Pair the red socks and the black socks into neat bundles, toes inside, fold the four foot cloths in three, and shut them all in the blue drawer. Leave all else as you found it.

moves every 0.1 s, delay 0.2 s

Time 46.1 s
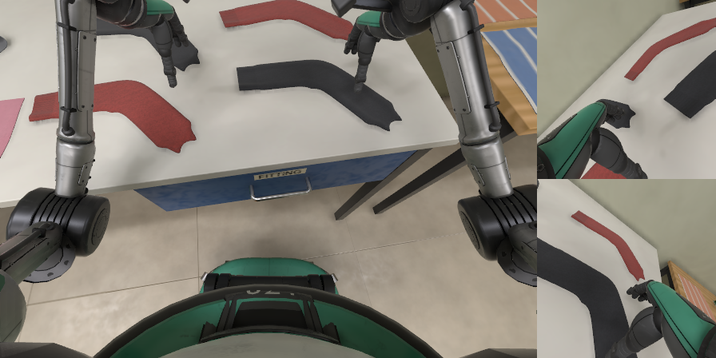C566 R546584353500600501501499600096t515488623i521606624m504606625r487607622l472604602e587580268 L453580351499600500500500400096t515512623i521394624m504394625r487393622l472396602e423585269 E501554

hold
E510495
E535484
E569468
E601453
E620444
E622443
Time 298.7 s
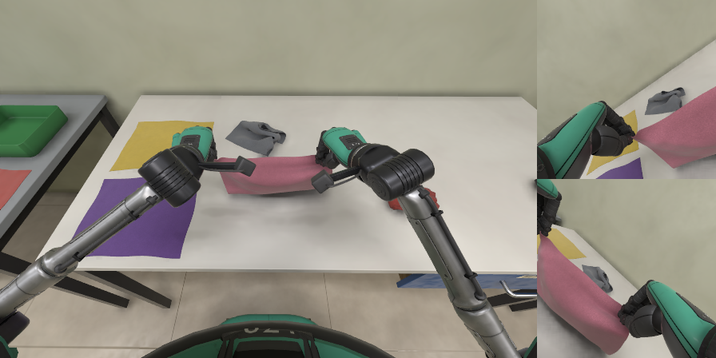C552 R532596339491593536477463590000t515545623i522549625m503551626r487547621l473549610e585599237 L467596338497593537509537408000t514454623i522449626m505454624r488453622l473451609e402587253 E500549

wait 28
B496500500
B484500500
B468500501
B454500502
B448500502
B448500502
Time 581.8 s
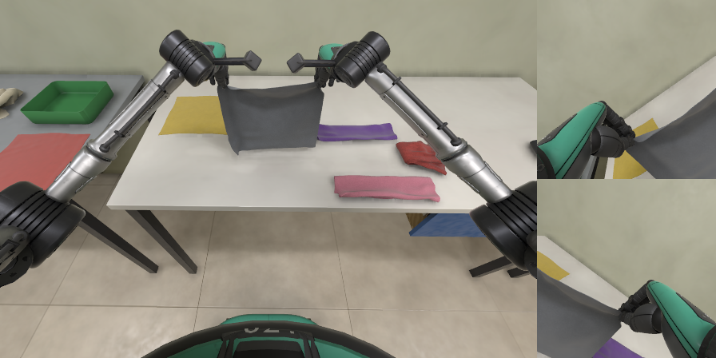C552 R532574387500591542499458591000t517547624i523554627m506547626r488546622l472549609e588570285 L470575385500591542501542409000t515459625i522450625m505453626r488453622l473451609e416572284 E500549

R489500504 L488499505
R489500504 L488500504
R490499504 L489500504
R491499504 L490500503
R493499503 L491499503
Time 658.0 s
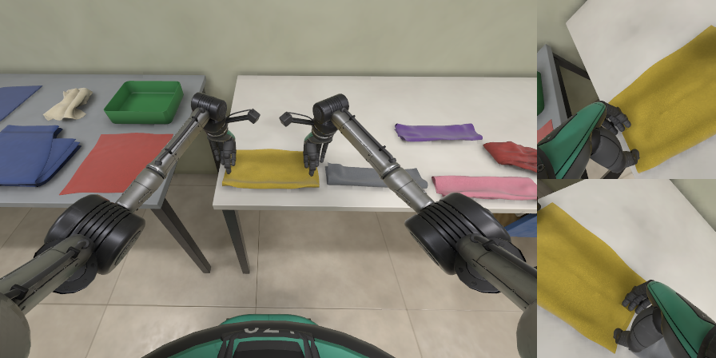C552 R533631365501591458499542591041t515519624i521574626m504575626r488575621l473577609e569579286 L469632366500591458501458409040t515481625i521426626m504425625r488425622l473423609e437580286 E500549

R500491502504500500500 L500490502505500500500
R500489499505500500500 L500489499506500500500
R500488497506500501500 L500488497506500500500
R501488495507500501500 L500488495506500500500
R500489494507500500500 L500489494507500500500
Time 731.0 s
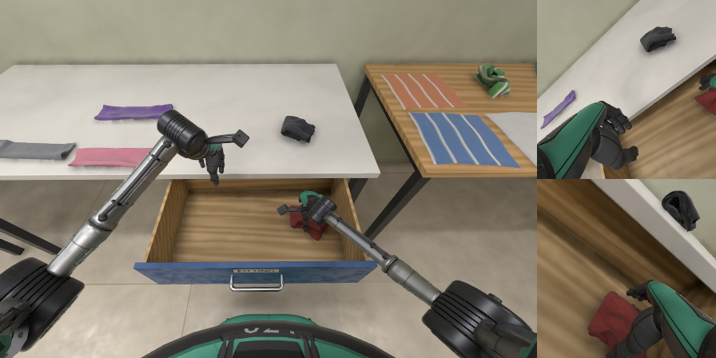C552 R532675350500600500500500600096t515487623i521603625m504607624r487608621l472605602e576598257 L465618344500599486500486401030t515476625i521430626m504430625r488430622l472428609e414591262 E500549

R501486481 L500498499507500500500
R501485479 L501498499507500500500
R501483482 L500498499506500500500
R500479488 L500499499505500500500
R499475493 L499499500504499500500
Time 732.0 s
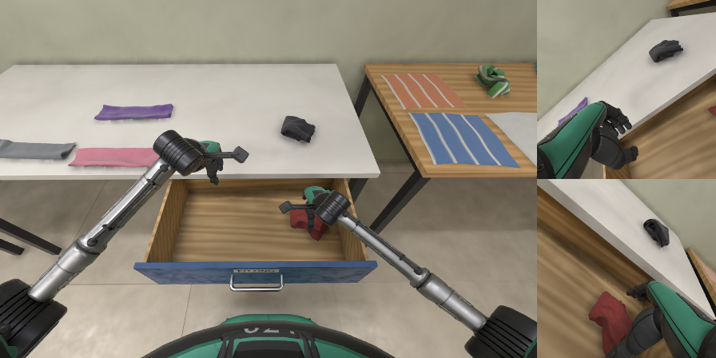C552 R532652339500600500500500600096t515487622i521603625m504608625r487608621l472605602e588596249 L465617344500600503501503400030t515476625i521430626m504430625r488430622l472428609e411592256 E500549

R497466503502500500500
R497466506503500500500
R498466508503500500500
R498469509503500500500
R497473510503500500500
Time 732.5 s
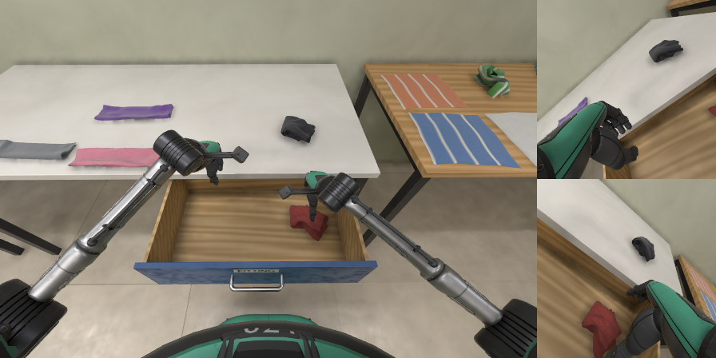C552 R531635341500600505500495600096t515487622i521603625m504608625r487608622l472605602e590594252 L465617344500600503501503400030t515476625i521430626m504430625r488430622l472428609e411592256 E500549

R497477512503500500500
R496481513502500500500
R496484516502500500500
R497486519502500500500e495496516
R497488521
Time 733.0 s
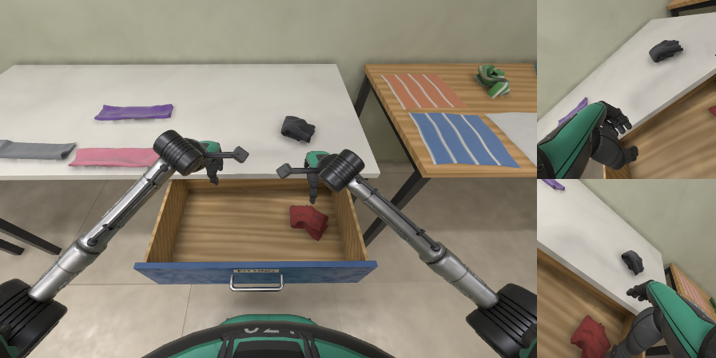C552 R529622347500600509500491600096t515487622i521603625m504608625r487608622l472605602e587593258 L465617344499600503501503400030t515476625i521430626m504430625r488430622l472428609e411592256 E500549

R497489522502500500500
R497491523
R497492523
R497494522501500500500
R498495520502500500500
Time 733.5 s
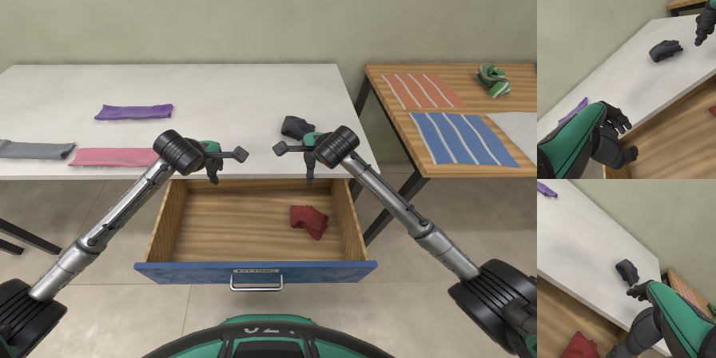C552 R527616360500599512500488599096t515487622i521603625m504608625r487608621l472605602e583591267 L465617344499600503501503400030t515476625i521430626m504430625r488430622l472428609e411592256 E500549

R498497517
R498497515
R499499509501500500500
hold
hold
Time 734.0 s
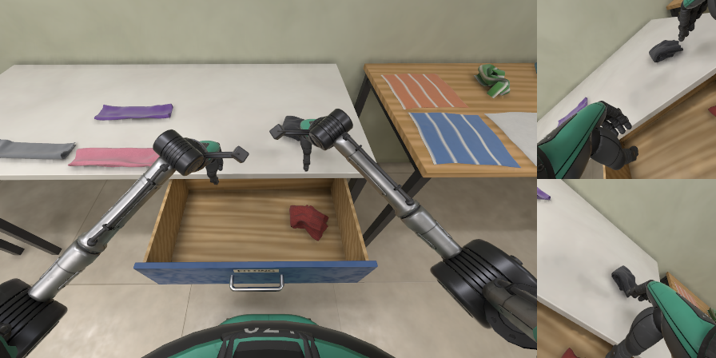C552 R526614368500599513500487599096t515487622i521604625m504608625r487608621l472605602e579589272 L465617344499600503501503400030t515476625i521430626m504430625r488430622l472428609e411592256 E500549

hold
R500499500
L500499500
Re502502502 Le499503501
R500499500e503506504 Le498507503
Re502510505 L500499499e498511504
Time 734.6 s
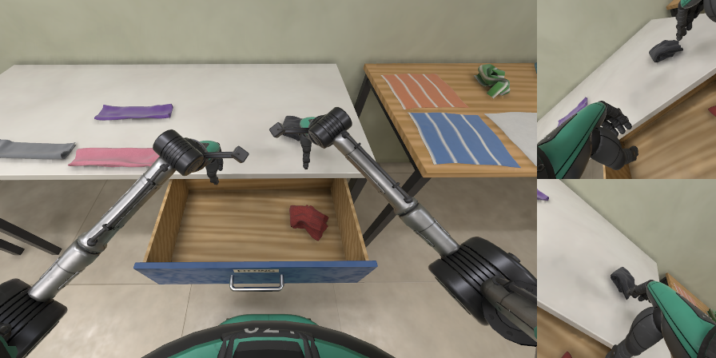C552 R526614368500599514500486599096t515487622i521604625m504608625r487608621l472605602e579589272 L465616344500600504501504400030t515476625i521430626m504430625r488430622l472428609e411592256 E500549

R500498500e501513506 Le499513506
Re501514507 Le499515507
R500498500e501516508 Le500517509
Re501517509 Le500518510
Re501518510 Le500519511
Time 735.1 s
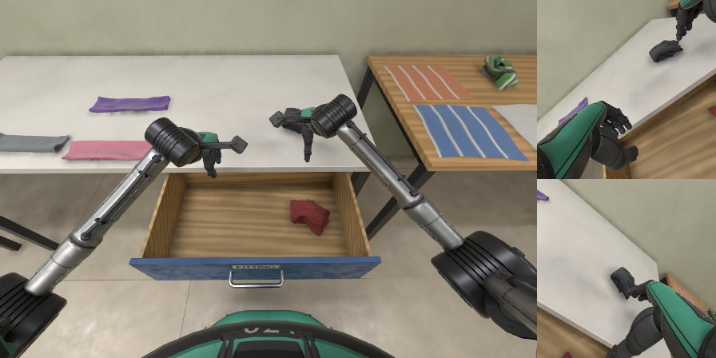C553 R526607366500599514500486599096t515487622i521604625m504608625r487608622l472605602e580588272 L465609341500600504501504400030t515476625i521430626m504430625r488430622l472428609e411591257 E500549

Re501519510 Le501520512
Re500519511 Le501520513
Re500519512 Le501520514
Re499519513 Le502520515
Re499519513 L501499500500501500500e503520515
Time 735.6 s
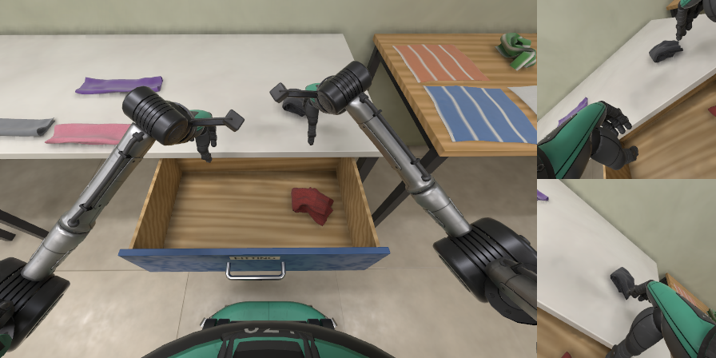C556 R526594361500599514500486599096t515487622i521604625m504608625r487608621l472605602e580585273 L465597336500600504501504400030t515476625i521430626m504430625r488430622l472428609e411589259 E500549

R500499500e499519513 Le503520516
R500500500e499518513 L500499500e503519516
Re498515512 Le503516514
Re498512510 L500500500e502512512
R500500500e499509507 Le502509509
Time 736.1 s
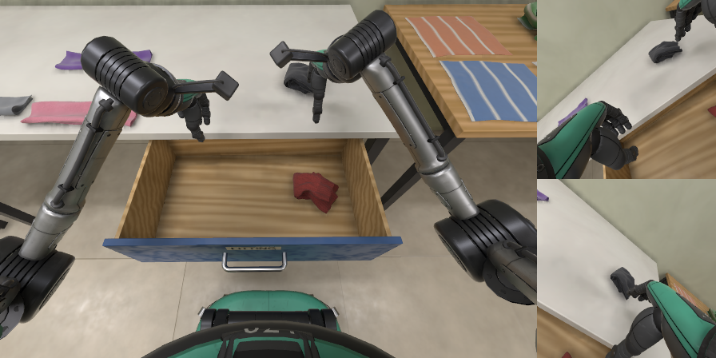C559 R526581356500599514500486599096t515487622i521604625m504608625r487608621l472605602e580582274 L465584331500600504501504400030t515476625i521430626m504430625r488430622l472428609e413586261 E500549

Re499507505 L500501499
hold
hold
hold
hold
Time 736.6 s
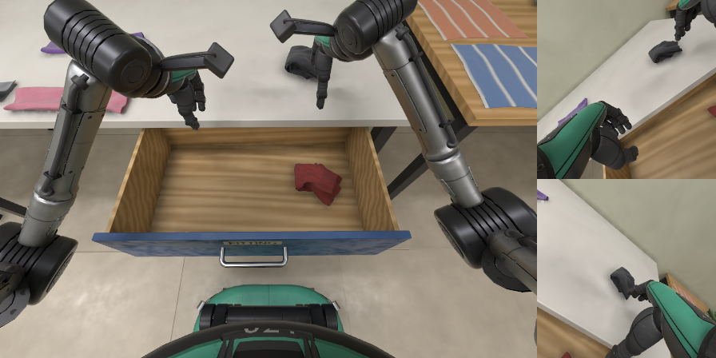C560 R527576353500599514500486599096t515487622i521604625m504608625r487608621l472605602e579579274 L465578329500600504501504400030t515476625i521430626m504430625r488430622l472428609e413584262 E500549

hold
hold
R499501507500501500500t500496498i500507497m500504498r500505497l500504497
R499500513499502500500t500490495i500509495m500510494r500510493l500510493
R498500519498503500500t498490494i500509495m500510494r500510493
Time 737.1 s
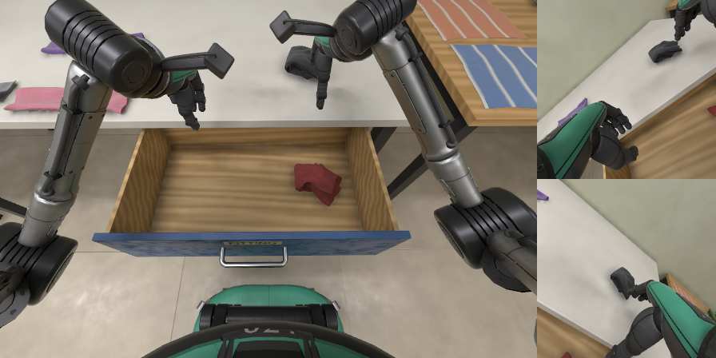C560 R526576354500599514500486599096t515486622i521606624m504608624r487609621l472606601e579579275 L465579329499600504501504400030t515476625i521430626m504430625r488430622l472428609e413584262 E500549

R498501523498504500500i500508495
R498502526499505500500i501507495r500503499l499504497
R499501529499505500500t502499499i501507495
R498501531498506500500i500505496
R497502532498506500500i500503498
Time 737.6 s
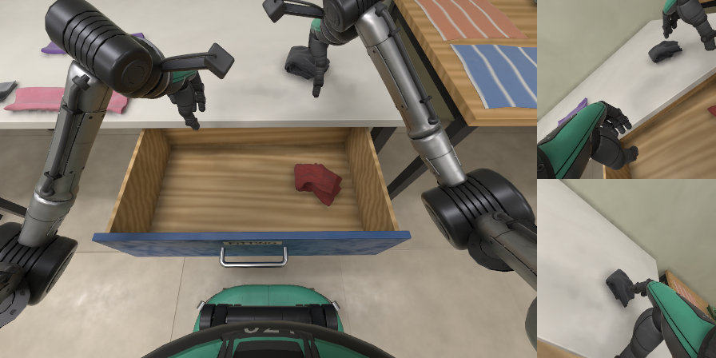C560 R525577367501599510507490599096t514476616i521615619m504618618r487619614l472615594e572575282 L465579329499600504501504400030t515476625i521430626m504430625r488430622l472428609e413584262 E500549

R497503533498506500500e490478518
R498503533499506500500e492475518
R500504533499506501500
R499506532499505501500
R498508530499504501500
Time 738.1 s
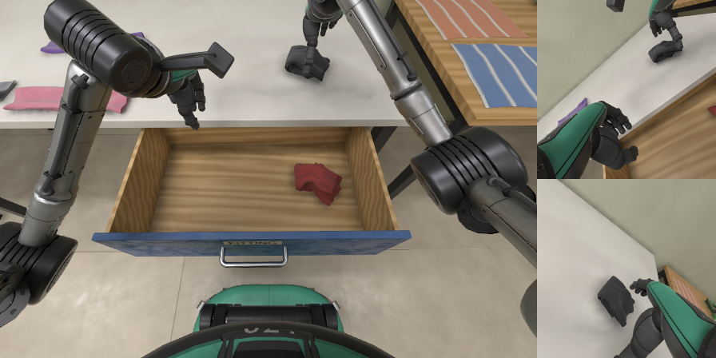C560 R524578384501600505518495598096t515476616i521618617m504618618r487619614l472616594e564563291 L465579329499600504501504400030t515476625i521430626m504430625r488430622l472428609e413584262 E500549

R498509529499504500500
R499510527499504500500
R499509524500504500500
R499508519500503500500
R499506515500502500500
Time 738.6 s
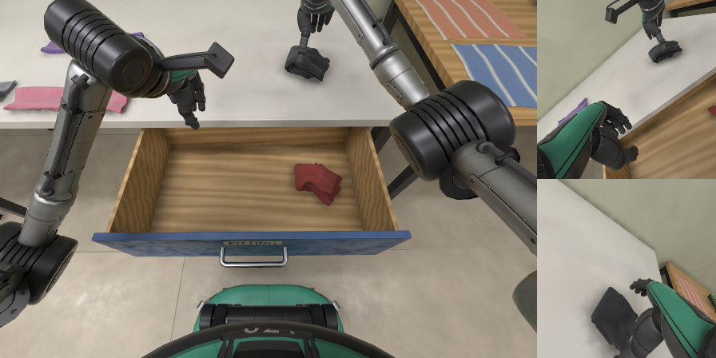C560 R523583398501600502525498597096t515476616i521618617m504618618r487619614l472616594e552551296 L465579329499600504501504400030t515476625i521430626m504430625r488430622l472428609e413584262 E500549

R500503509
hold
hold
hold
hold
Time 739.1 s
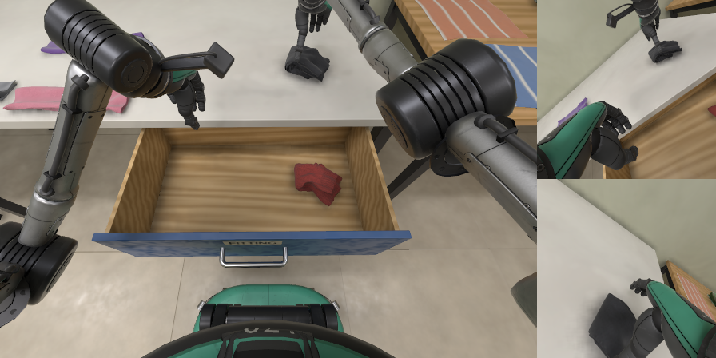C560 R523585402501600501527499596096t515476616i521618617m504618618r487619614l472616594e546544298 L465579329499600504501504400030t515476625i521430626m504430625r488430622l472428609e413584262 E500549

hold
R501504499
R503508499500501500500e507503500
R504512499e508504500
R504514499500501501500e506505499
R502516499500501501500
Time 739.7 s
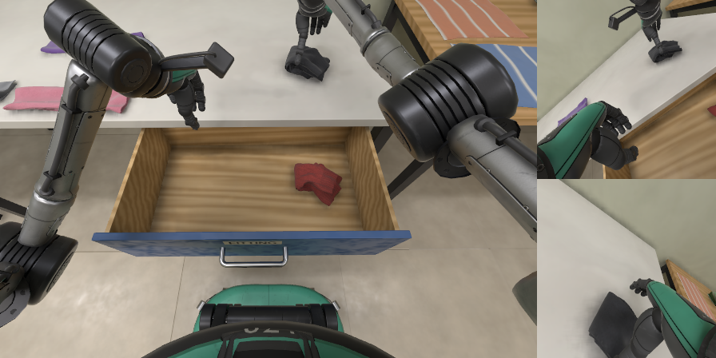C561 R524588402501600502527498596096t515476616i521618617m504618618r487619614l472616594e548545298 L465579329500600504501504400030t515476625i521430626m504430625r488430622l472428609e413584262 E500549

R501517499
R500517499
R500516499
R500514500e500500500
R500511500e500498501
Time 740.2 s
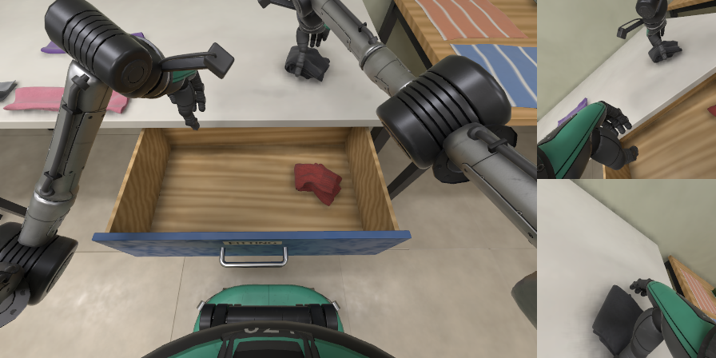C560 R524598402500600501528499596096t515476616i521618617m504618618r487619614l472616594e548548297 L465579329500600504501504400030t515476625i521430626m504430625r488430622l472428609e413584262 E500549

R501504500e500499500
hold
hold
hold
R500499500t500501501i500495503m500497502r500496502l500497502
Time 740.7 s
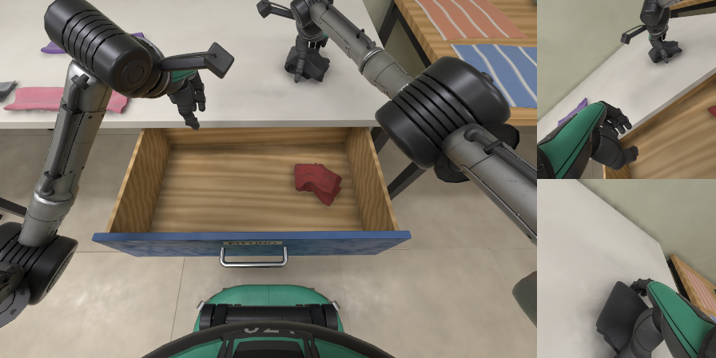C560 R525600402500600502528498596096t515476616i521618617m504618618r487619614l472616594e548547297 L465579329500600504501504400030t515476625i521430626m504430625r488430622l472428609e413584262 E500549

R500498500t500508505i500490506m500491505r500490506l500492506
R500497500t500512507i500487507m500488507r500487507l500489508
R500498499i500487505m500487505r500488504l500489507
R500499499t500507503i500487503m500487503r500488502l501491506
R501500500t500509502i500491501m500487501r500489500l501494504
R501500500t500512502i500491500r500488500
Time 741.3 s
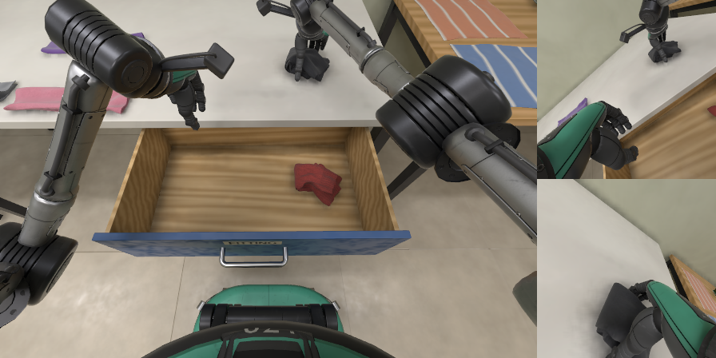C560 R524598402500600502528498596096t515487623i521600625m504606624r487602621l472601604e548547297 L465579329500600504501504400030t515476625i521430626m504430625r488430622l472428609e413584262 E500549

R500500499t500509501i500488500m500488501r500488500l500495502
R500500499t500508500i500488500m500487500r500488500l500493503
Rt500511500i500487500m500488500r500488500l500489502
R501500500t500512500i500488500m500488500r500488500l499487501
Rt500513500i500495500m500488500r500495500l499488500
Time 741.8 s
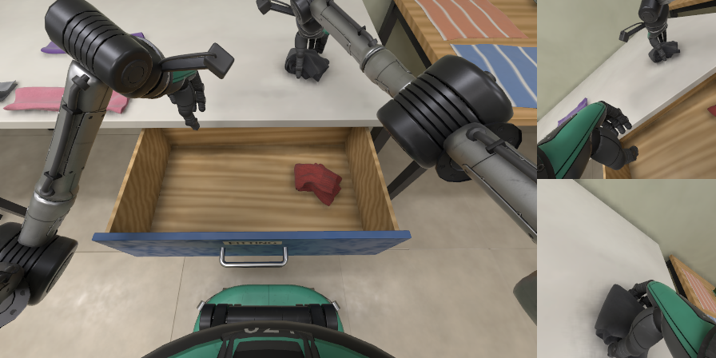C560 R525598402500600502528498596073t515499624i521585625m504589625r488585621l473591609e548547297 L465579329500600504501504400030t515476625i521430626m504430625r488430622l472428609e413584262 E500549

Rt500512500i500495500m500494500r500496500l500496500
Rt500512500m500495500l500497500
Rt500503500m500499500r500495500l500495500
Rt500506500i500495500m500497500r500494500l500494500
Rt501506499i500494499m500497499r500494500l500495500
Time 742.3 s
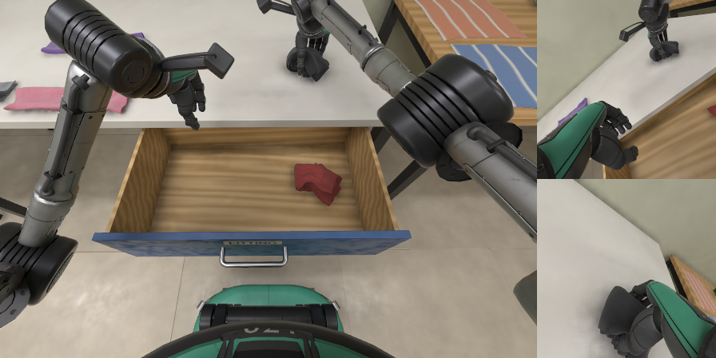C560 R525598402500600501528499596047t515514624i521575625m504576625r488574622l472576609e548547297 L465579329500600504501504400030t515476625i521430626m504430625r488430622l472428609e413584262 E500549

Rt500507499m500496499l500496500
Rt500507500i500496500m500496500r500497500l500496500
Ri500496500r500497500
Rt501506500i500496500m500497501r500497500l500497500
R500501500m500497500r500496500l500497500
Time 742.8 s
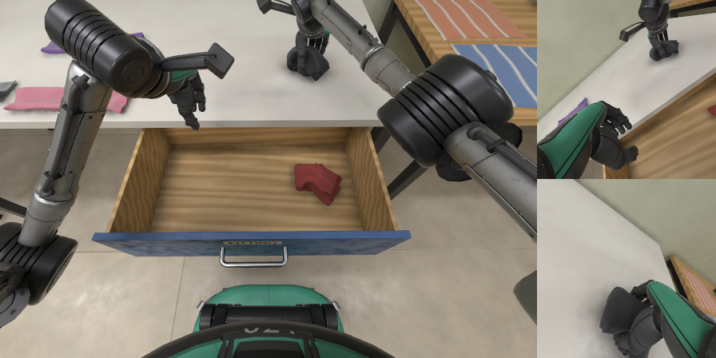C560 R525598402500600501528499596038t515518624i521570625m504572625r488568622l472569609e548547297 L465579329500600504501504400030t515476625i521430626m504430625r488430622l472428609e413584262 E500549

Rt500504500i500497500r500496500l500497500
Rm500498500l500497500
Rt500502500r500498500
Ri500497500m500498500r500498500l500498500
Rr500498500l500498500
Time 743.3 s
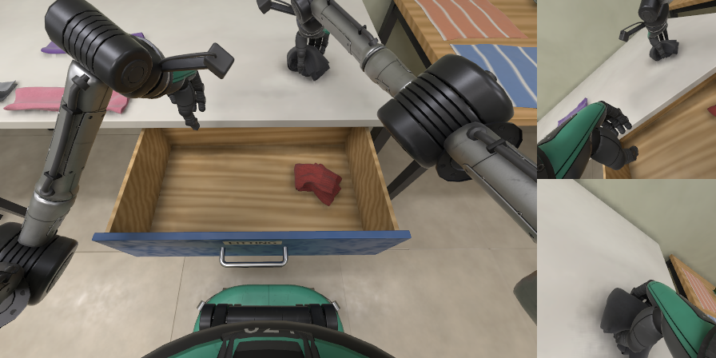C560 R525597402500600501528499596032t515519625i521566626m504567625r488562622l472563609e548547297 L465579329500600504501504400030t515476625i521430626m504430625r488430622l472428609e413584262 E500549

Rr500498500
Rt500503500m500499500r500498500l500498500
hold
Rm500499500
Ri500498500m500499500r500498500
R500500500
R500495500m500499500l500499500
R500489500t500503500i500497500
R500483499t500503500m500499500l500499500
R501482498t500504499i500497499m500498500r500498499l500499500
